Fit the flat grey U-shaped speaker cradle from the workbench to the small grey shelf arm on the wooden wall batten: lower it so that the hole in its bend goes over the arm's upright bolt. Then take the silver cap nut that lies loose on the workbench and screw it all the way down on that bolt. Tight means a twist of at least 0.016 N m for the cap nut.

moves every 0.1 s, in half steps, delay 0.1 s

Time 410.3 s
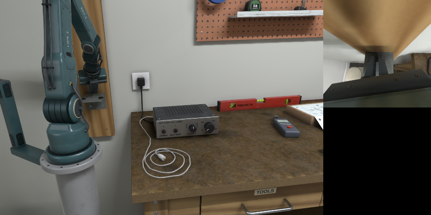C520 R422571500480576561595500531009

R503500503497548501500
R504500501500548500500
R504500501500550500500
R504502501500552500500
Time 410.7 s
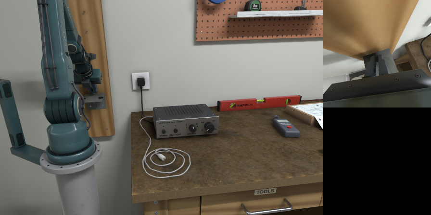C520 R423571500502577564600500498009

R504500501502556501500
R504500501502562501500
R504500499501564503500
R504500499499554502500
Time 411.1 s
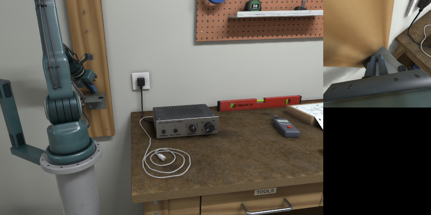C520 R423571500527576559591499459009

R502500501499540502500
R502500501500522500500
hold
hold
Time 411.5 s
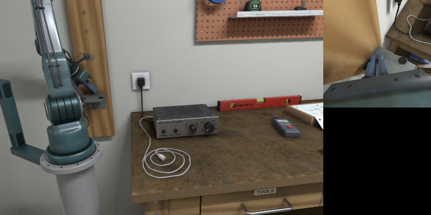C520 R424571500542577548575500434009

R500500500502498501510
R500500500502496501500
R499500502500486500500
R497500501500474500500
